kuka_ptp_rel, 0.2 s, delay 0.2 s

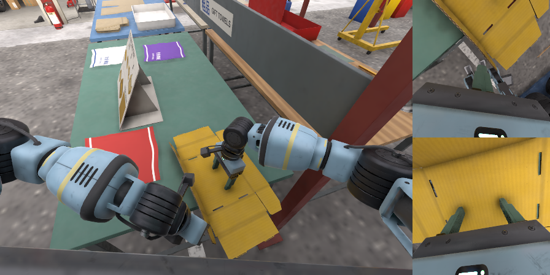R joints 83 17 -88 78 78 -74 -59, 480 -33 816, -9 17 -98, 88 48 0, 80. L joints 93 29 -108 133 -129 69 -98, 290 39 873, 13 -27 -95, -50 -85 17, 0. Torso joints 476. Base. Camera 143 4 1395, 67 3 -75, 5 -100 0

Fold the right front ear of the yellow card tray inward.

R: GRIP(80.0)
L: PTP_REL {A1 -2.11, A2 -2.25, A3 -1.81, A4 -3.34, A5 -2.35, A6 -0.91, A7 -1.69}
